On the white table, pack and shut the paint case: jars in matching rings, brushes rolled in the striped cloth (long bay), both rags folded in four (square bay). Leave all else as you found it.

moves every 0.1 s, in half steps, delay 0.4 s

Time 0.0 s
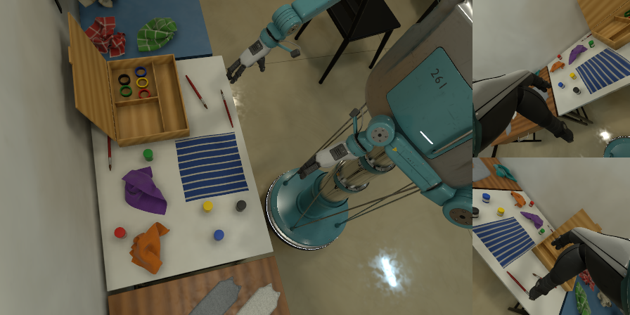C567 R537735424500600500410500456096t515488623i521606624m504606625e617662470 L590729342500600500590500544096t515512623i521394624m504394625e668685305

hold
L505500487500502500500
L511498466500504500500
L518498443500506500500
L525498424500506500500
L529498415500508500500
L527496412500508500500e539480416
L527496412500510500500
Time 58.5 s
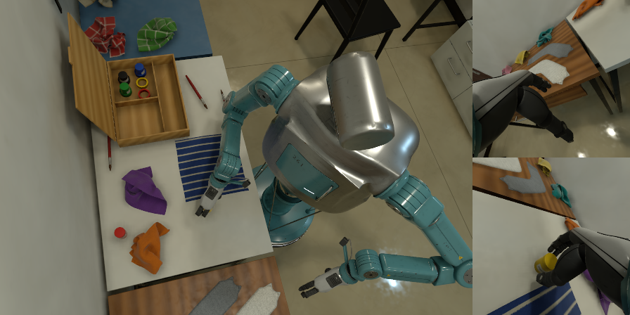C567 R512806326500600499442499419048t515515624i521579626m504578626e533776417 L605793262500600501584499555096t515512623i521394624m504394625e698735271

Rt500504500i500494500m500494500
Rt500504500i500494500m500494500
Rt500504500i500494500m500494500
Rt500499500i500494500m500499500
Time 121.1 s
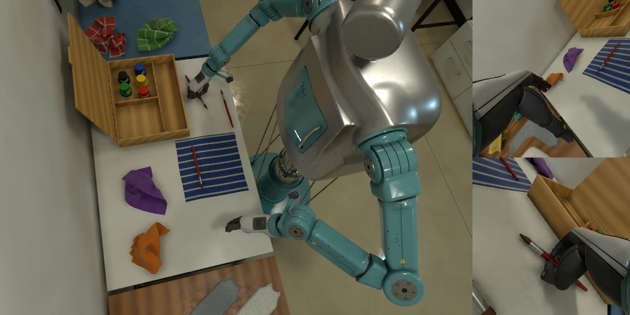C567 R495818450500600500416500446002t518534606i518558607m506544572e560721491 L541756299501600501600499499096t515512623i521394624m504394625e627705260

Rm500500497
hold
Rm500500497
hold
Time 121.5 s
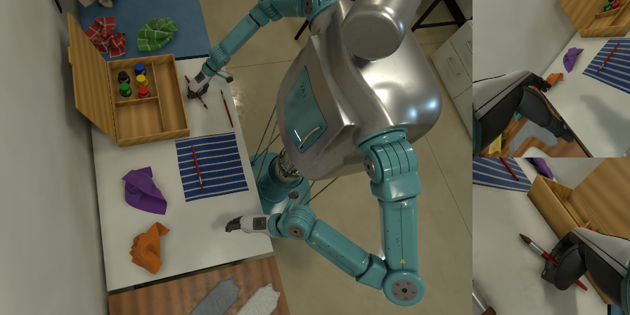C567 R495818450500600500416500446001t518534606i518557608m506544568e560721491 L541756299501600501600499499096t515512623i521394624m504394625e627705260

R500496500
R500490500
R500486500
R498486499
R498486499
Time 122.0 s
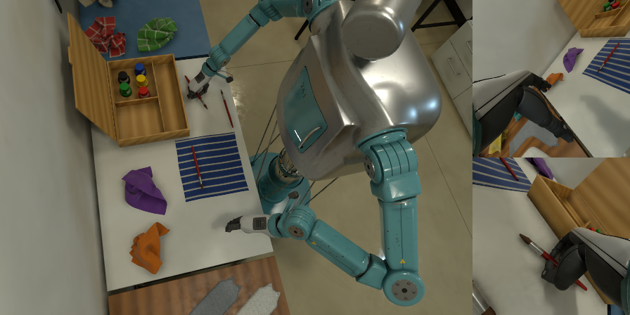C567 R495818450500600500416500446001t518534606i518557608m506544565e560721491 L541756299501600501600499499096t515512623i521394624m504394625e627705260

R500488500
hold
hold
hold
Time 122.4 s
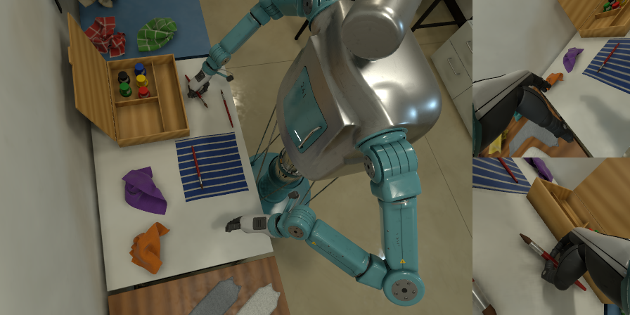C567 R495815450500600500416500446001t518534606i518557608m506544565e561720493 L541756299501600501600499499096t515512623i521394624m504394625e627705260

R502482494
R506464485
R512462462
R519472441500502500500
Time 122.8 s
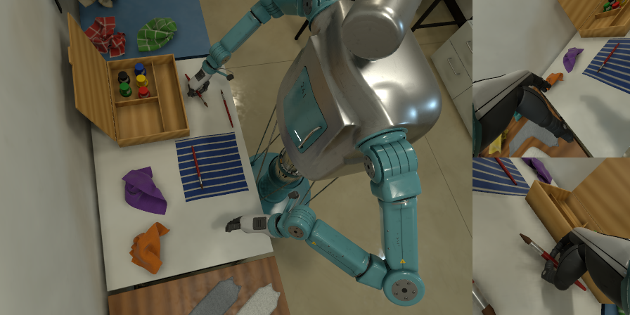C567 R495814450500600500416500446001t518534606i518557608m506544565e561719493 L541756299501600501600499499096t515512623i521394624m504394625e627705260

R521482429500508500500
R520488426500512500500
R521492424500512500500
R521494424499512502500
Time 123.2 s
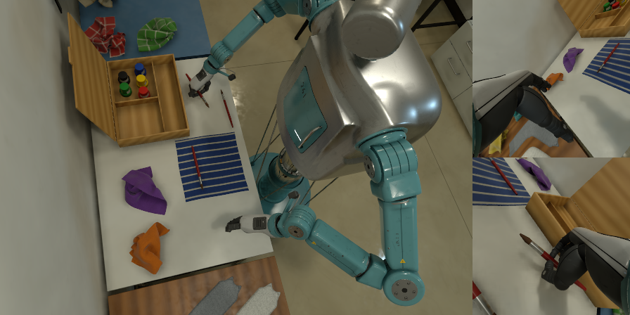C567 R498807443500600500415500447001t518534606i518557608m506544565e566721494 L541756299501600501600499499096t515512623i521394624m504394625e627705260

R521496424499512502500
R521496424500510500500
R521496424500508500500
R521498422500510500500
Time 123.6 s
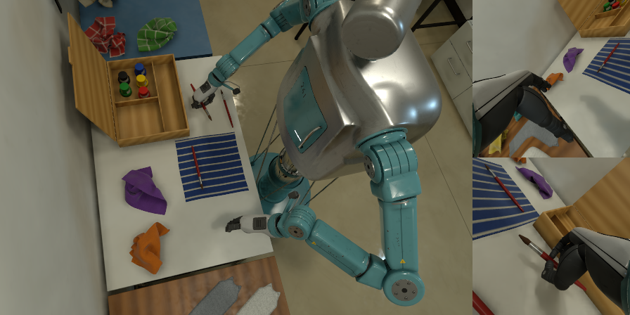C567 R502805427500600500411500454001t518534606i518557608m506544565e574731484 L541756299501600501600499499096t515512623i521394624m504394625e627705260

R521498422500510500500t501502500i501496497m500501500
R519498424500510500500
R514498424500510500500
R511498421500512500500e500516434
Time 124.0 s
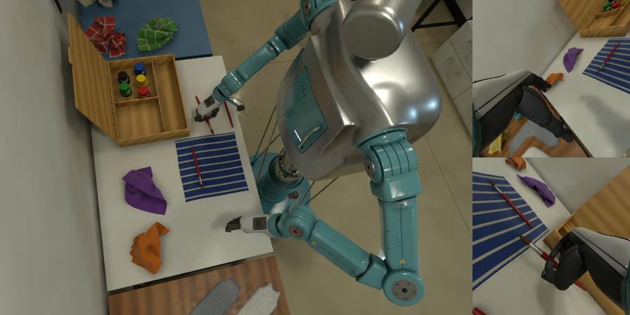C567 R507804409500600500407500462001t518534606i518557608m506544565e579738470 L541756299501600501600499499096t515512623i521394624m504394625e627705260

R507500421500510500500e478510446
R500502421e459506456
R493502422500502500500e447502458
R484504425500502500500e449500448
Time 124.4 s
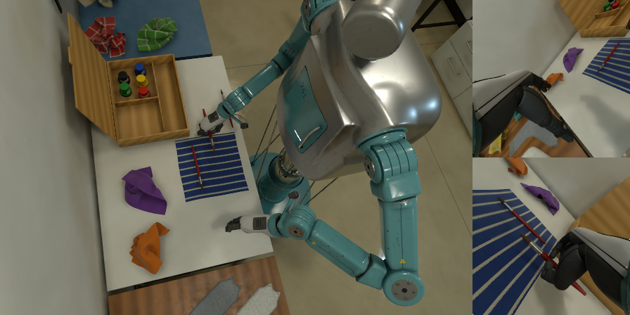C567 R510804393500600500405500470002t519534607i519556607m506545564e582743455 L541756299501600501600499499096t515512623i521394624m504394625e627705260

R477506427500502500500e461498436
R474510428500502500500e468496428
R476522435500502500500e471492431
R480534447500502500500e464488443
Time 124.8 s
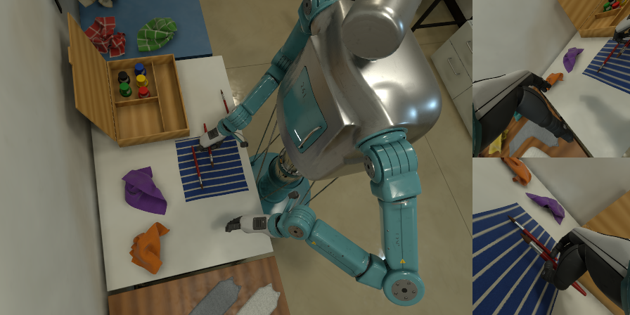C567 R507805377500600500404500472002t519534607i519556607m506545564e573744445 L541756299501600501600499499096t515512623i521394624m504394625e627705260

R488540470e465490467
R495538490e478494485
R500524500
hold
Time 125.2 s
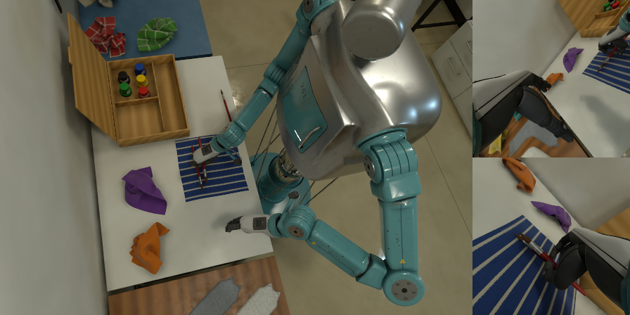C567 R503810364500600501404500473002t519534607i519556607m506545564e565742431 L541756299501600501600499499096t515512623i521394624m504394625e627705260

hold
Rt499502499i500498499
Rt500501500i500499500
Rt500499500i500501500
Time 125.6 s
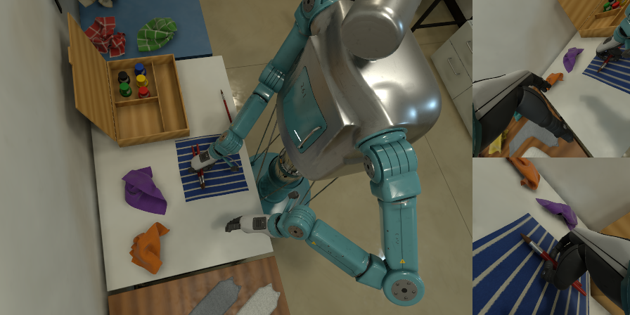C567 R502814363500600500404500473002t519534607i519556607m506545564e562741429 L541756299501600501600499499096t515512623i521394624m504394625e627705260

Rt500498500i500501500
Rt500497500i500502499
Rt500495501i499507500m500499504
Rt499497500m500500506
Rm500500506
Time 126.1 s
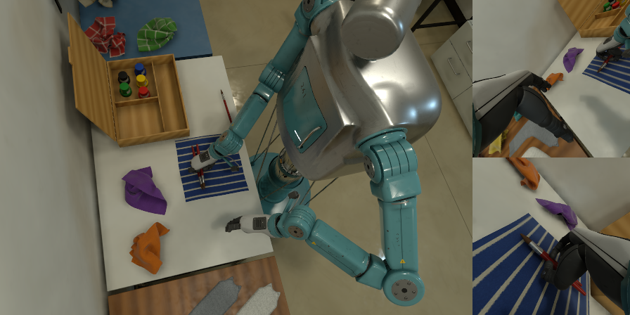C567 R502814363500600500404500473003t518533607i519557607m506545564e563741429 L541756299501600501600499499096t515512623i521394624m504394625e627705260

Rm500500506
Rm500500502
Rm500500502
Rm500500502
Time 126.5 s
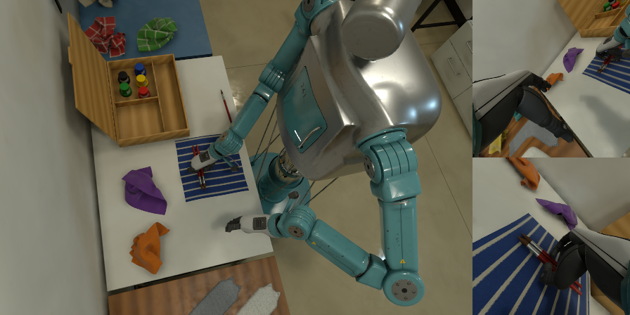C567 R502814364500600500404500473010t518529607i518564607m506544570e563741429 L541756299501600501600499499096t515512623i521394624m504394625e627705260

Rm500500502
hold
hold
R501480503
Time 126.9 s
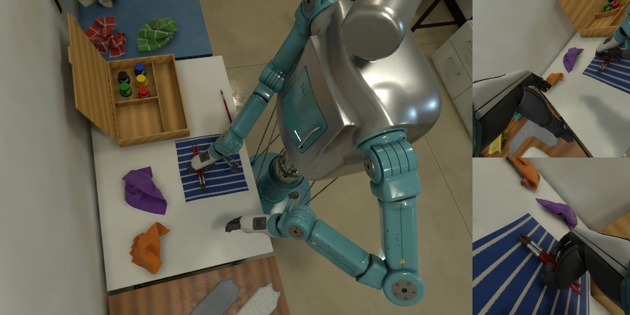C567 R502814364500600500404500473010t517529607i518564607m506544572e563741429 L541756299501600501600499499096t515512623i521394624m504394625e627706260

R503458508
R508446524
R516450543
R525466563
